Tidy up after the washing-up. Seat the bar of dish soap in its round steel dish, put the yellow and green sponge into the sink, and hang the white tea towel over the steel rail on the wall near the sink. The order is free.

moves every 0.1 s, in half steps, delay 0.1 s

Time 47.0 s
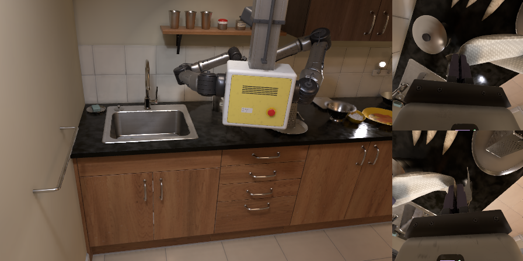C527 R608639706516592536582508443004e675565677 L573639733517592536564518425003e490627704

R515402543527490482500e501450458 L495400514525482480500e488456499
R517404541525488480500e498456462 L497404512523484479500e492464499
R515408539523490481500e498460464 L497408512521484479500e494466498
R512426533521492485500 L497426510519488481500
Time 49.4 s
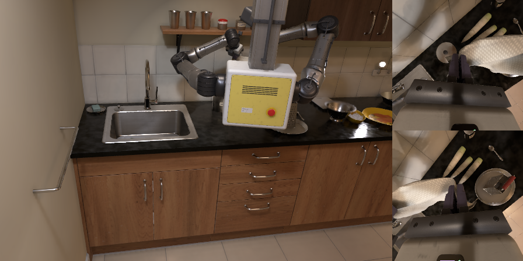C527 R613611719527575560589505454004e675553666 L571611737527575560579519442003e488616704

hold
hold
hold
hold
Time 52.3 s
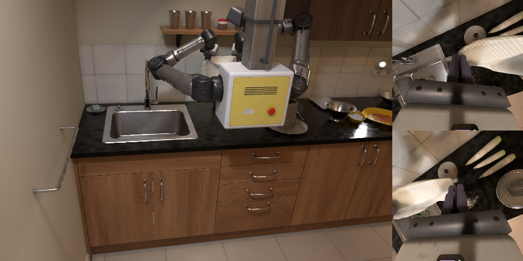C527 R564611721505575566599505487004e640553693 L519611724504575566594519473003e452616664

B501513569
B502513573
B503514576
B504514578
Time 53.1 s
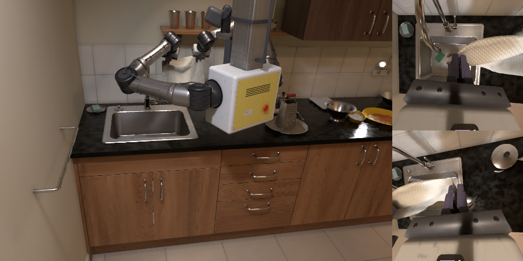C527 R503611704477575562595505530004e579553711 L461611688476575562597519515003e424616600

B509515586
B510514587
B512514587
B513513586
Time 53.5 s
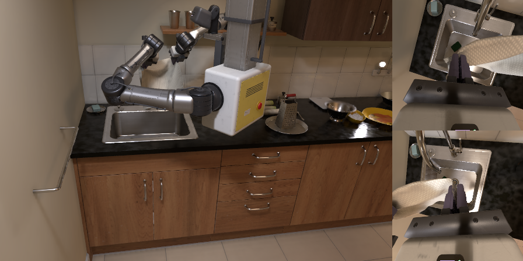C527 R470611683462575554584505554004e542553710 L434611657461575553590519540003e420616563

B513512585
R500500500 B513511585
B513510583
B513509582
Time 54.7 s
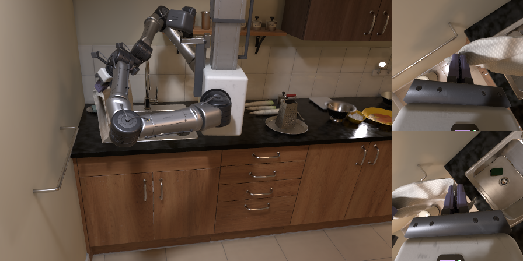C527 R415611602436575515528505596004e454553673 L406611558435575514541519589003e455616483

B508501552
B507500547
B505500542
B504500538
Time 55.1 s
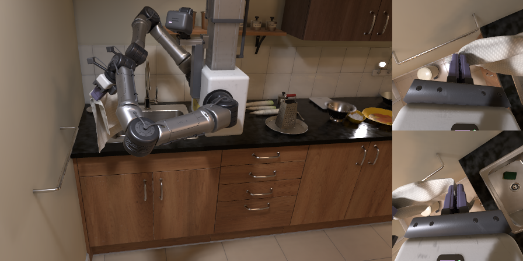C527 R412611584434575505513505599004e441553660 L409611539434575505528519594003e469616471

B504499532
B504499527
B503500522
B502500517
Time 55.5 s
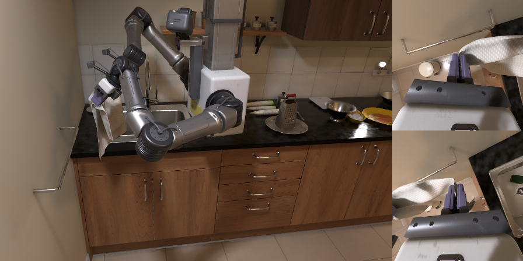C527 R412611575434575500506505600004e434553652 L412611529434575500520519596003e478616466

B501500511
hold
hold
hold
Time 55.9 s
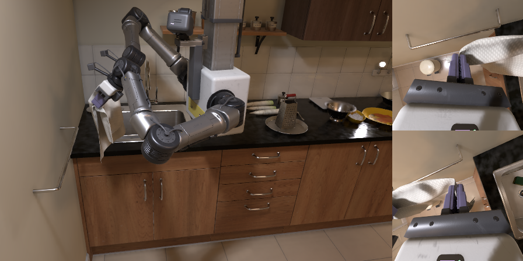C527 R412611571434575498503505600004e433553650 L414611526434575498518519597003e480616465

hold
hold
R479484485497498510500 L485484485499496510500
R458466467493496522500 L466466468499490522500
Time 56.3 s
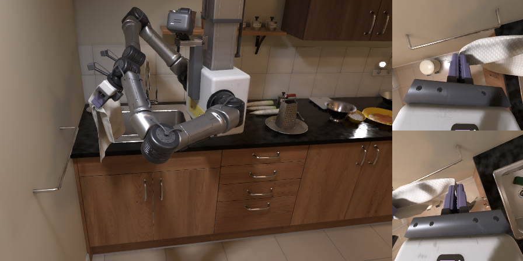C527 R412611571433575498503505600004e433553649 L414611526433575498518519597003e480616465

R441450450490496531500 L453450453500486532500
R432442443488494537500 L447442444502486538500
R428438441487494539500e506494464 L444438442501486540500
R428438441485494541500e507496460 L442438444501486542500
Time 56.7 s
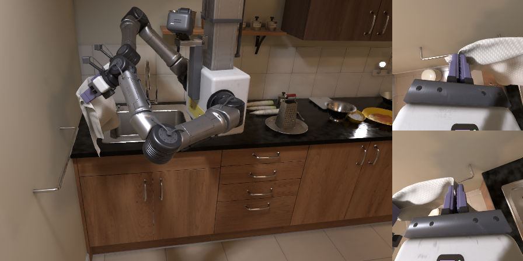C527 R397599559416554490496513599004e433552642 L402598514416553490501521598003e483615463

R424440443487494539500 L437442446501488540500
R419446445490494535500 L433448448502490536500
R415460454492496526500 L425462455502492528500
R414478464493498518500 L422478467501496518500e475502520
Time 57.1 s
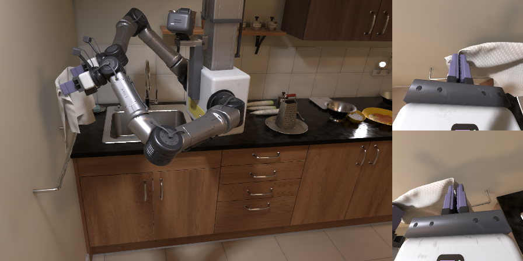C527 R379587548406531484489519598004e432554634 L387587503406530483488518598003e481617464

R427492477495498510500 L431492479501498510500e475498520
R445500486 L447500489e479496519
R470502494 L470504496
hold
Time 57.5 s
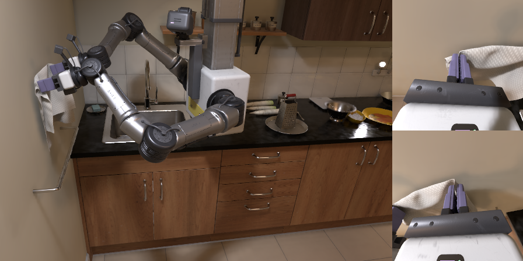C527 R367586544405527483488520597004e429558630 L376586500405526483487516598003e477616468

L500502500
hold
hold
hold
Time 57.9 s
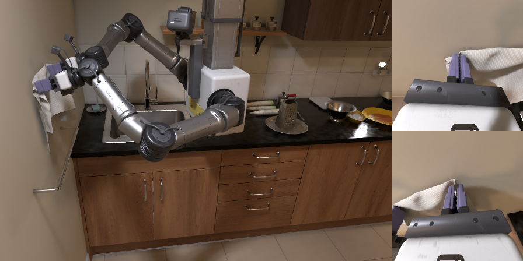C527 R367587544405526482488520597004e429558631 L375587500405526483487517598003e477616468

hold
R500500498 L500498500
hold
hold
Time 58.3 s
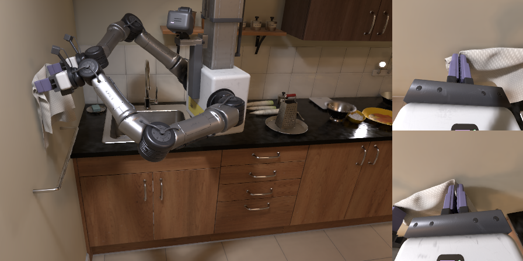C527 R367586544405527483488520597004e429558630 L375586500405526483487517598003e477616468

hold
hold
hold
hold
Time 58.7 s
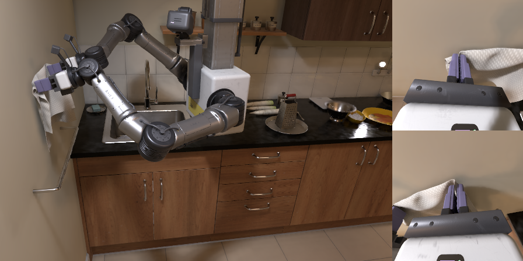C527 R367587544405527483488520597004e429558630 L375586500405526483487517598003e477616468

hold
hold
hold
R500512500500492500500 L500512498
R498524500502482498500 L500524498
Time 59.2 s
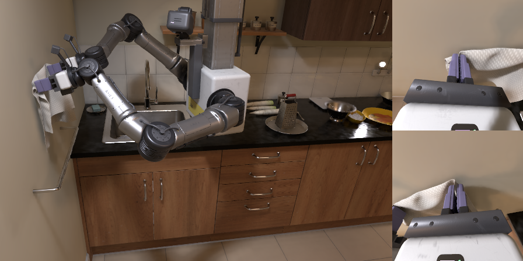C527 R367587544406526481486520597004e428558631 L375587500405526483487517598003e477617468

R498536500502476496500 L500534500
R498538500500472496500 L500538502
R498540500500468498500 L498540500
R500544500500468500500 L498544500
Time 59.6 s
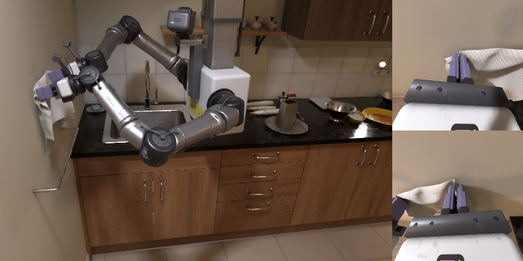C527 R367597544413529460464520591004e424563639 L375596499405526483487517598003e478622467

R500556500498472504500 L498556500
R500568500498478504500 L500570500
R500576500498490502500 L500576500e514542493
R500578500500502500500e481542489 L500576500e514540493
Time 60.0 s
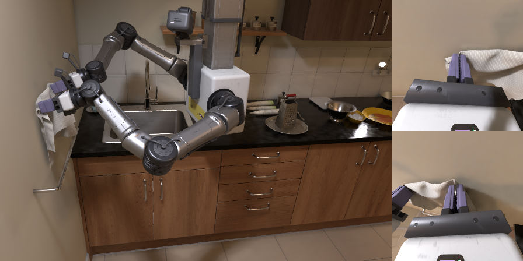C527 R367609544418527449453520586004e418572644 L375609500405526483487517598003e481630466

R498578500500510500500e484538475 L500578498e514542495
R500574498500514500500 L500576500
R500576500500516500500 L500576500
R502576500500520498500 L502576500
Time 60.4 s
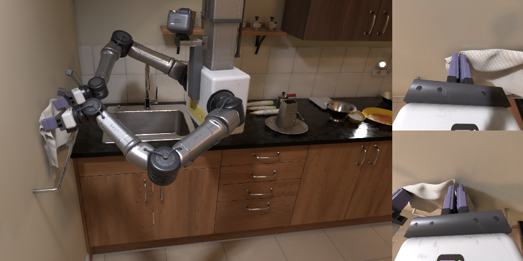C527 R367626544414527457461520590004e414581639 L375626500405526483487516598003e484640465

R500574500500522498500 L502574500
R502570500502522500500 L502570500
R500568500500522500500 L500568500e514532503
R502566500500522500500 L500566500
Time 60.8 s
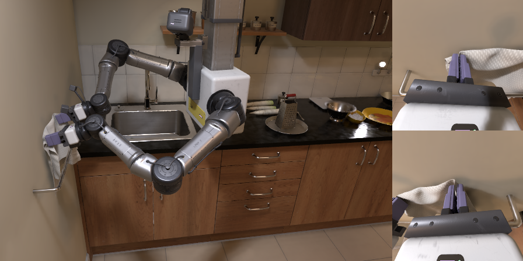C527 R367642544408527472477520595004e412591629 L375641500405526483487517598003e487649466

R502558500500520502500 L502556498
R502546500500516502500 L502548500
R500524500500510502500 L500526500
R500508500
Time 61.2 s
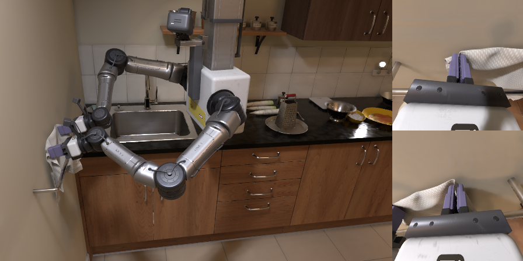C527 R367651544405526483488520597004e411598623 L375651500405526483487517598003e489654467

hold
L500500500
hold
hold
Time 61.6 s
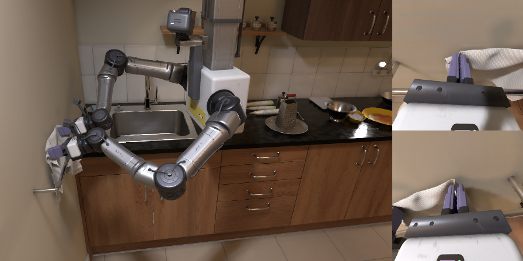C527 R367651544405526483488520597004e411598622 L375651500405526483487517598003e489654467

hold
hold
hold
hold
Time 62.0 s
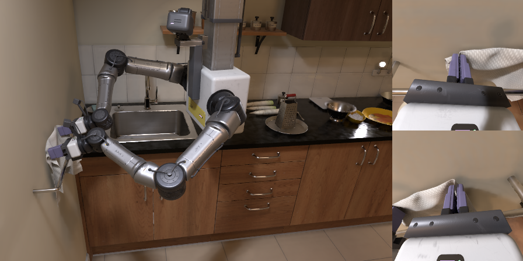C527 R367651544405526483488520597004e411598622 L375651500405526483487517598003e489654467

hold
hold
hold
hold
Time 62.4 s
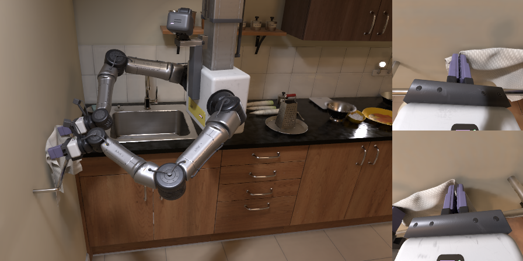C527 R367651544405526483488520597004e411598622 L375651500405526483487517598003e489654467

hold
hold
R524500506e502492500 L524500506
R550500509e504484500 L550500509
R567502512 L567502512
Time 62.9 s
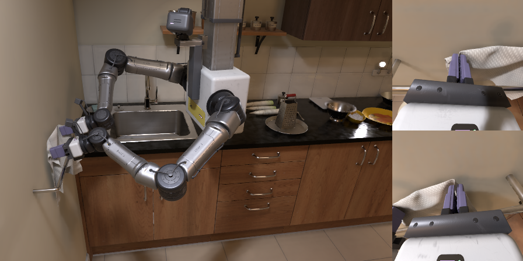C527 R374651545405526482487520597004e412596623 L382651501405526483487517598003e492655465

R571506513 L571506513
R561520512 L561520512e541512481
R548536509 L548536509
R530544506 L528542506
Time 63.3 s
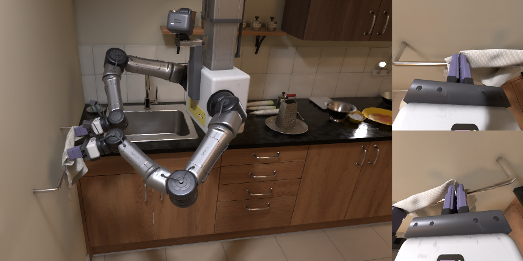C527 R386657548405526483488520597004e412597621 L394657503405526483487517598003e501658461

R514540503 L512542503
R502526500 L502524502
L500508500
hold
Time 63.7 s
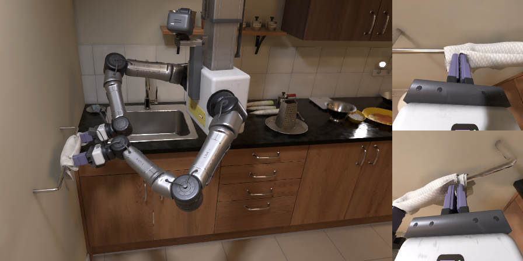C527 R387661548405526483488520597004e412601619 L395661503405526483487517598003e503661462

hold
hold
hold
hold
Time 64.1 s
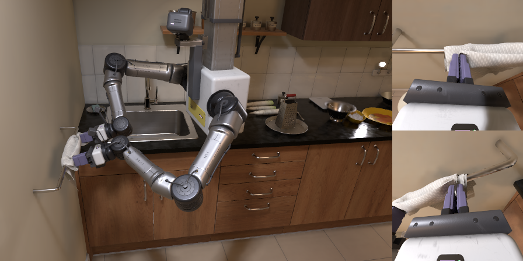C527 R387661548405526483488520597004e412601619 L395661503405526483487517598003e503661462

hold
hold
hold
hold
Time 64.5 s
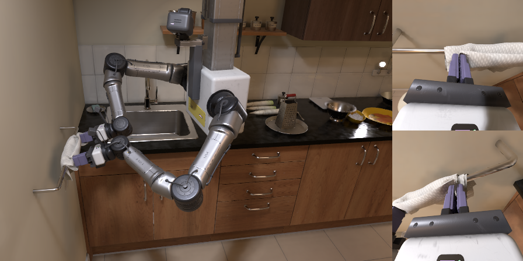C527 R387661548405526483488520597004e412601619 L395661503405526483487517598003e503661462

hold
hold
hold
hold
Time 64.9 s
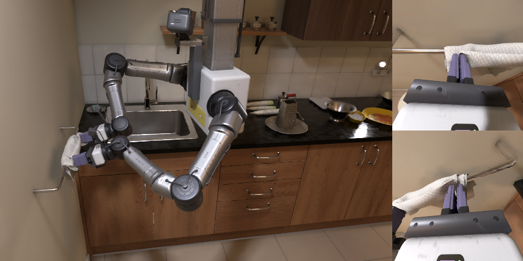C527 R387661548405526483488520597004e412601619 L395661503405526483487517598003e503661462

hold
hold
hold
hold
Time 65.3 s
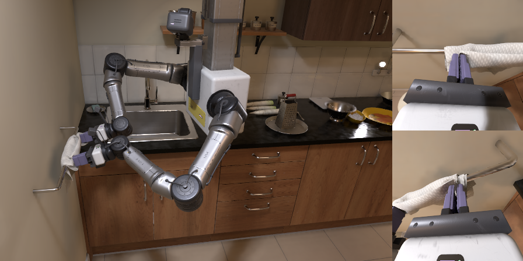C527 R387661548405526483488520597004e412601619 L395661503405526483487517598003e503661462

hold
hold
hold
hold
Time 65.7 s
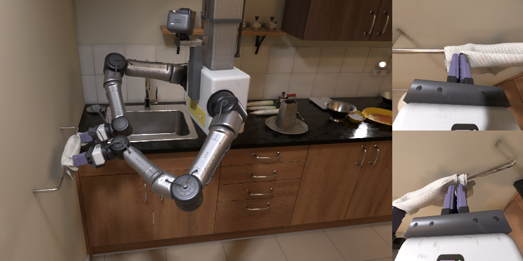C527 R387661548405526483488520597004e412601619 L395661503405526483487517598003e503661462

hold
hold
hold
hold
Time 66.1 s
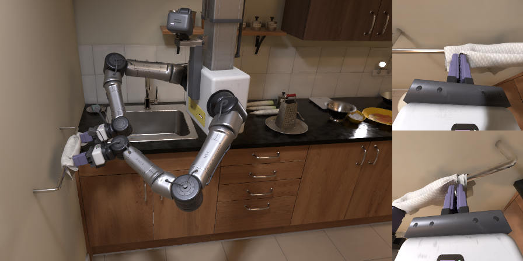C527 R387661548405526483488520597004e412601619 L395661503405526483487517598003e503661462

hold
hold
L502506502497500510500
L504514502497500518500
L506518504497500522500
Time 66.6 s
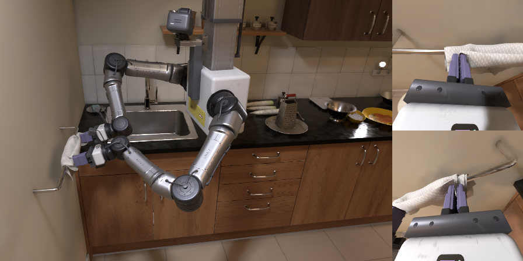C527 R387661548405526483488520597004e412601619 L395662503404522482486517598003e505664463

L506516504495500522500
L504516502495500522500
L504516502497500522500
L506518504497500522500e519534519
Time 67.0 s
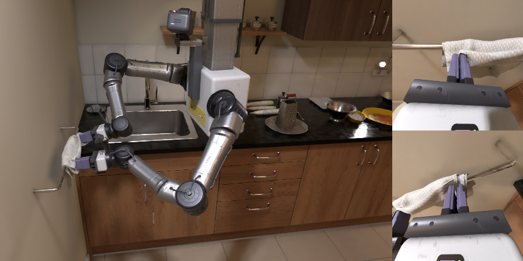C527 R387661548405526483488520597004e412601619 L397666504402503482483517597003e509672467

L506516504497500522500e517532519
L506516502497500520500
L506514502497500518500
L504508502497500512500
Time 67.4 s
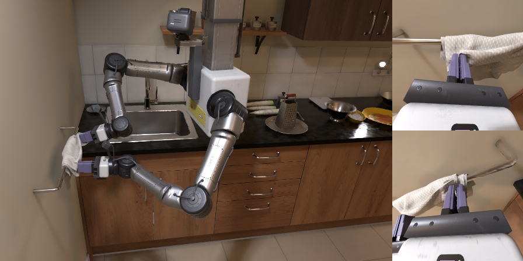C527 R387661548405526483488520597004e412601619 L398669505402488482481517597003e513679471

hold
hold
hold
hold
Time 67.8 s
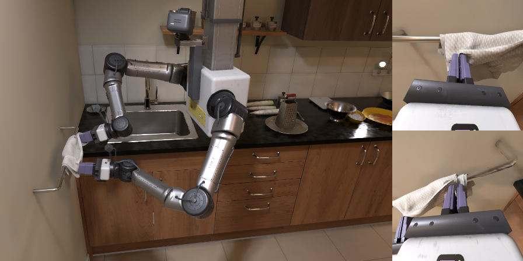C527 R387661548405526483488520597004e412601619 L398669505402486482480517597003e513680472

hold
L500500500
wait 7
L500500500500500500540
L500500500500500500540
L500500500500500500540
L500500500500500500540
L500500500500500500540
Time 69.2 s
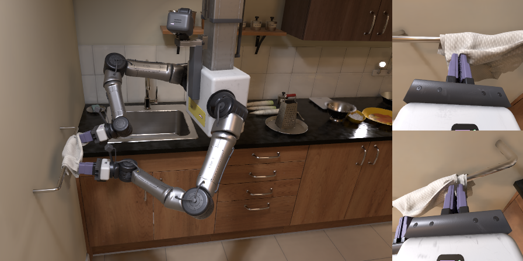C527 R387661548405526483488520597004e412601619 L398669505402486483480517597017e513680472

L500500500500500500540
L500500500500500500538
hold
hold
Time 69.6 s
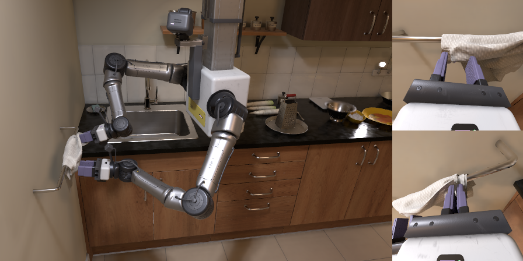C527 R387661548405526483488520597004e412601619 L398669505402486483480517597049e513680472

hold
hold
hold
L510500501
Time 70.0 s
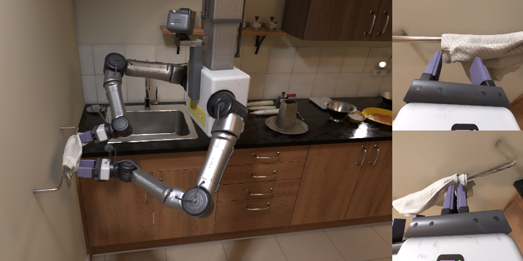C527 R387661548405526483488520597004e412601619 L398669505402486483480517597060e513680472

L532500500
L556500502
L572500503e554496477
L574500503e556492478
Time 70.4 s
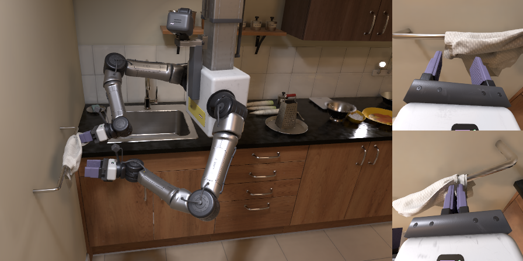C527 R387661548405526483488520597004e412601619 L411669505402487483480517597060e522680468

L560500502e547494483
L542500503
L518500501
L504498500
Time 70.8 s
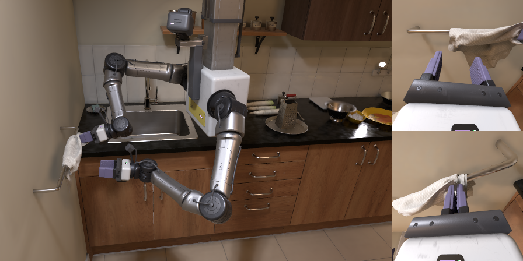C527 R387661548405526483488520597004e412601619 L418669506402487483480517597060e529679466

hold
hold
hold
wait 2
L494496502489498489510
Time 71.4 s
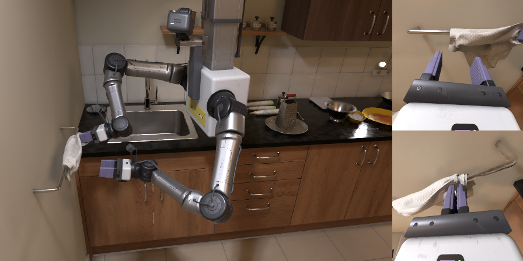C527 R387661548405526483488520597004e412601619 L418669506402487482480518596060e529679466

L486490503475496478500
L480484505466498472500
L480482505462500467500
L480482505460502465500e450442473
